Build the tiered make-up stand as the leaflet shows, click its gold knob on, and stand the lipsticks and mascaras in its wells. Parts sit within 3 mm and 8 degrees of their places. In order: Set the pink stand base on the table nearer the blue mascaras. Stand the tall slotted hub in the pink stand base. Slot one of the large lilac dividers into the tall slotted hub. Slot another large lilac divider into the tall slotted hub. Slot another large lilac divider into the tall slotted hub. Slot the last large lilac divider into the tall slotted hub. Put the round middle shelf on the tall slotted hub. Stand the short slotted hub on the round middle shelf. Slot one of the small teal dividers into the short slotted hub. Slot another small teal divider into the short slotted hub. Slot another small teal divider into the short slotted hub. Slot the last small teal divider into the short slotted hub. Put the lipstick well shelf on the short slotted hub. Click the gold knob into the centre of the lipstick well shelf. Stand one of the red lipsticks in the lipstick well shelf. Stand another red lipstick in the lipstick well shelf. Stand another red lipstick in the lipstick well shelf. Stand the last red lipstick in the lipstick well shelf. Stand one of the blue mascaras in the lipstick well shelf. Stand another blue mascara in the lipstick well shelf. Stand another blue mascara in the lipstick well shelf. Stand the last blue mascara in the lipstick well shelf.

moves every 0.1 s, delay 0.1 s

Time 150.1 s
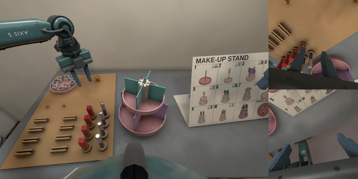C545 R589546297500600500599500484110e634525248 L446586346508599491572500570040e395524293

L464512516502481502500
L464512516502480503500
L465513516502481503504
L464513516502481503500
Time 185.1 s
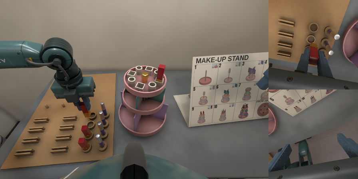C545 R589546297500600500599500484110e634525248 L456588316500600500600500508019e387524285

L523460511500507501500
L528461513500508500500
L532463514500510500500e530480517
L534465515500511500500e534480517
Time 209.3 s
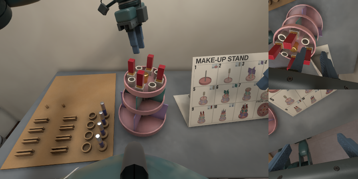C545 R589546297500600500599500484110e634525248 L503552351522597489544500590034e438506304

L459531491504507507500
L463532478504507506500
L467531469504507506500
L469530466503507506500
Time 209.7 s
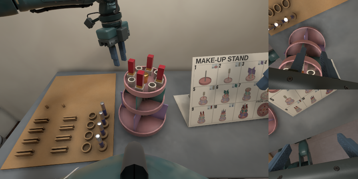C545 R589546297500600500599500484110e634525248 L486565348512599492553500585034e423507302

L470531467503506506497
L470531468503506505500e471500485
L474532471503505504497
L481534478502504503500
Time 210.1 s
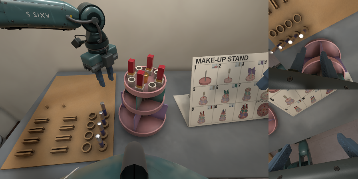C545 R589546297500600500599500484110e634525248 L475577336504600496560501580034e409508296

L489532488501503502497
L495525495
L499516498500500501500
hold
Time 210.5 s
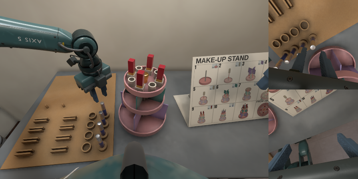C545 R589546297500600500599500484110e634525248 L467591328500600499564501577031e404511295

hold
hold
hold
hold
L500507500
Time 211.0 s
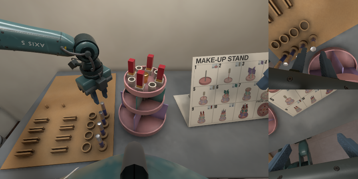C545 R589546297500600500599500484110e634525248 L467593328499600499564501577031e405512296

L499514500
L499519500
L500520500
L500517500
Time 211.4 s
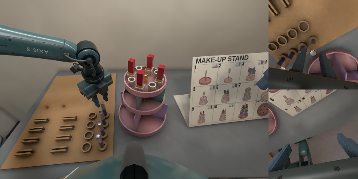C545 R589546297500600500599500484110e634525248 L467599328499600499564501577031e405514297

L500512500
L500506500
hold
hold
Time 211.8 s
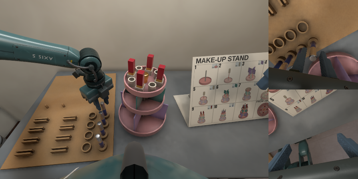C545 R589546297500600500599500484110e634525248 L467603328499600499564501577031e406517298

L500500500500500500469
hold
hold
hold
hold
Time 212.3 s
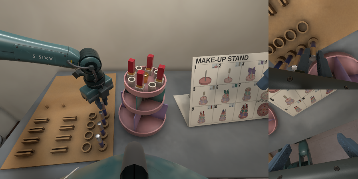C545 R589546297500600500599500484110e634525248 L467603328499600499564501577016e406517298

hold
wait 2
L500489500e500491497
L500477500
L500467500
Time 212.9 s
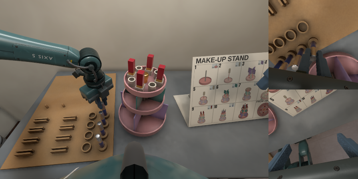C545 R589546297500600500599500484110e634525248 L467602328499600499564501577015e406516298

L500463499
L500461500500500500500
L500460500
L500460500e499482490
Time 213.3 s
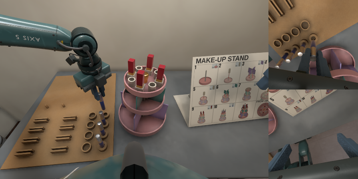C545 R589546297500600500599500484110e634525248 L467586328499600500564501577015e404510294

L500460500
L500460500
L500460500
L500461500
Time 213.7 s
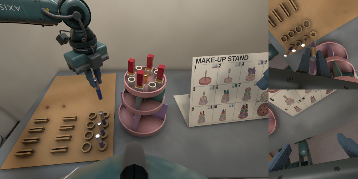C545 R589546297500600500599500484110e634525248 L467571328499600500564501577015e403503290

L500461500e504485492
L501461500e505484492
L503460499e507485493
L509460498e512484496
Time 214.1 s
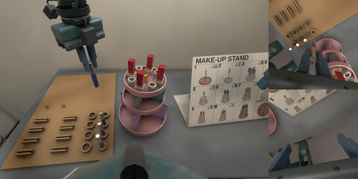C545 R589546297500600500599500484110e634525248 L467552328499600500564501577015e405497287

L517461496
L529466494500499500500
L539472492
L548480490500499500500
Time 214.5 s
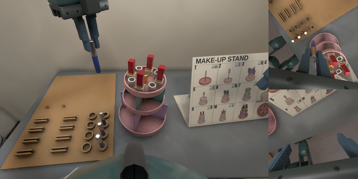C545 R589546297500600500599500484110e634525248 L474536326500600500564501577015e412490286

L553487491500499500500e545486505
L556490497500498500500
L555490505
L552492516499498499500
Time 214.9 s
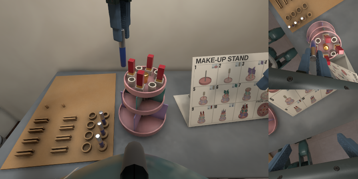C545 R589546297500600500599499484110e634525248 L496529323499600500562501578015e431484289

L547495525
L540505527
L531516524501499500500
L518525516
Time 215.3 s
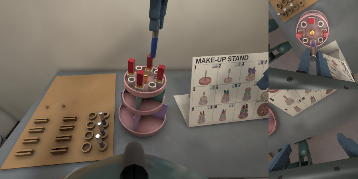C545 R589546297500600500599500484110e634525248 L516527332499600498561502580015e455489293

L508529509
L502526504e496505505
L500520501e495502503
L500511500
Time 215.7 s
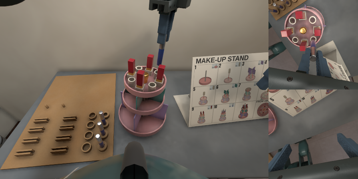C545 R589546297500600500599500484110e634525248 L522538336499600499560501580015e460494296

hold
hold
hold
hold
L499504499
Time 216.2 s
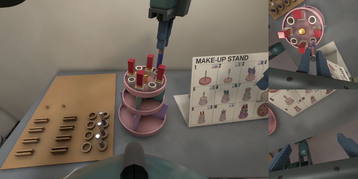C545 R589546297500600500599500484110e634525248 L522541336499600499560501580015e459495296

L499507499
L500508500
L500507500501500499500
L500506499
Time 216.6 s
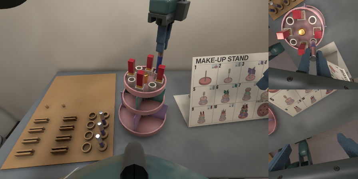C545 R589546297500600500599500484110e634525248 L521544336499600499560501580015e458495297

L500505500
L500506500
L500508500
L500510500
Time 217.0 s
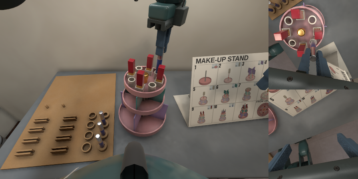C545 R589546297500600500599500484110e634525248 L521546336500600500560500580015e457495297

L500512500
L500511500
L500507500
L500503500
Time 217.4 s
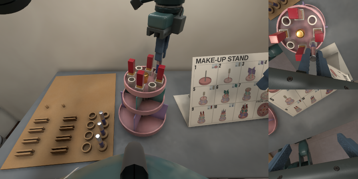C545 R589546297500600500599500484110e634525248 L521550336500600500560500580015e456497299

hold
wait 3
L500500500500500501517
hold
L500500500500500500500
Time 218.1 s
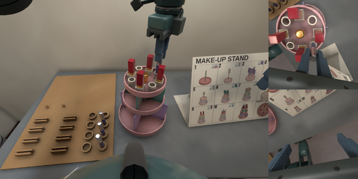C545 R589546297500600500599500484110e634525248 L521551336500600500560500580016e456497299

hold
hold
hold
L500495500
L500486500
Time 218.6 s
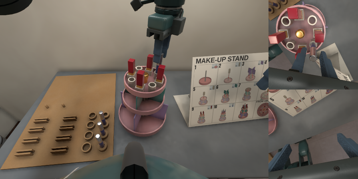C545 R589546297500600500599500484110e634525248 L521551336500600500560500580032e456497299

L498477499
L492474497
L481481493
L468496488500501500500e464487495
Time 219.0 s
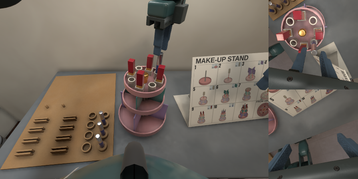C545 R589546297500600500599500484110e634525248 L521544336500600500560500580032e456494297

L458508485e452489494
L453513483499501500500e448493493
L452514482499502500500
L452514482500502501500
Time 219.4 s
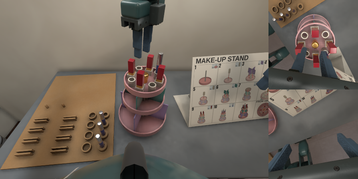C545 R589546297500600500599500484110e634525248 L504544330500600500561500579032e437490295

L453515483
L454516483500501501500
L457520484499502500500e458508485
L462525486
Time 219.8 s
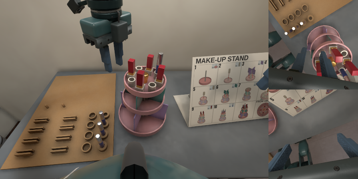C545 R589546297500600500599500484110e634525248 L486550323500600500562500578032e416492290

L470531489
L478535492
L486536495500501501500
L492535497
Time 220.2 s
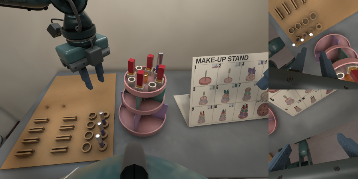C545 R589546297500600500599500484110e634525248 L470563317500600500564500577032e403497286

L496536499500500500500e499510507
L498536500
L500535500
L500533500
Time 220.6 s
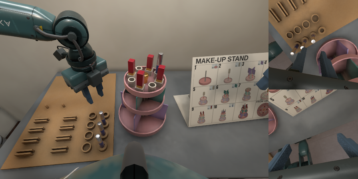C545 R589546297500600500599500484110e634525248 L468577316499600500564501577032e402503289

L500530500
L500523500
L500515500
hold
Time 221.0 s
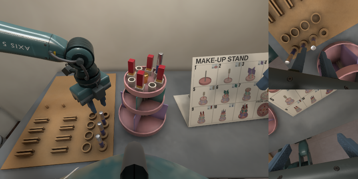C545 R589547297500600500599500484110e634525248 L468592316499600499564501577032e403508293

hold
hold
hold
hold
L500507500
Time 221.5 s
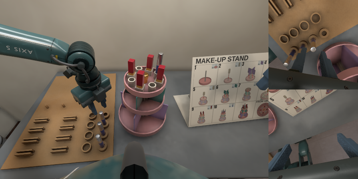C545 R589547297500600500599500484110e634525248 L468593316499600500564501577032e403509293

L500514500e504503504
L500519500
L501519501
L500517500
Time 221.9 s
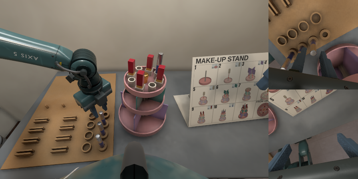C545 R589547297500600500599500484110e634525248 L468599316499600500564501577032e404510295

L500512500
L500506500
hold
hold
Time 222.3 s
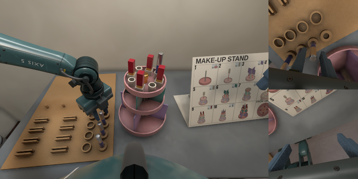C545 R589546297500600500599500484110e634525248 L468603316499600500564501577032e405513296

L500500500500500500468
hold
hold
hold
hold
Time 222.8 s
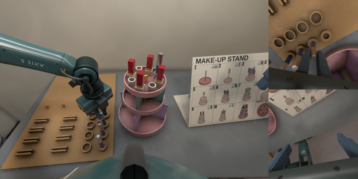C545 R589546297500600500599500484110e634525248 L468603316499600500564501577016e405513296

hold
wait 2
L500490500
L500479500
L501468499
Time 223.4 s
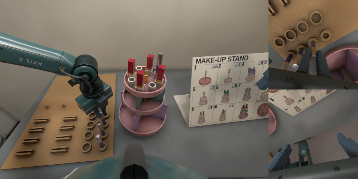C545 R589546297500600500599500484110e634525248 L468601316499600500564501577015e405512296

L502463498e497482489
L505461495e500480489
L509460492e503480490
L515460488
